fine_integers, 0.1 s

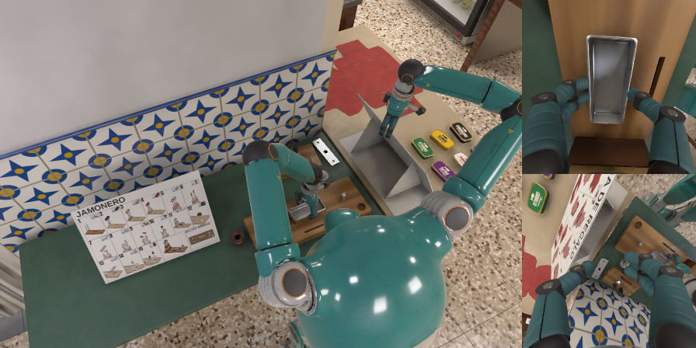R 389 -332 347, 1 1 -100, -59 81 1, 44, tips 0 -31 146, 12 30 147, -12 30 147. L 360 -33 59, 1 -2 -100, -100 -2 -1, 50, tips 0 34 145, 12 -34 146, -12 -34 146. Base. Camera -244 409 1336, 53 -23 -82, -41 -91 -1
38917,-33243,34722,-9749,29777,131,4362,0,-3079,14588,1151,2982,14673,-1152,3003,14666,35985,-3345,5876,22337,-21943,315,5008,0,3352,14526,1152,-3363,14637,-1152,-3369,14646,0,0,0

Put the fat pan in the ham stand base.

38928,-33260,34688,-9752,29782,135,4399,0,-3141,14584,1152,2990,14667,-1152,3011,14660,36078,-3385,5476,22362,-21915,331,3536,0,1142,13927,1151,-1571,14239,-1152,-1569,14255,3,4,1
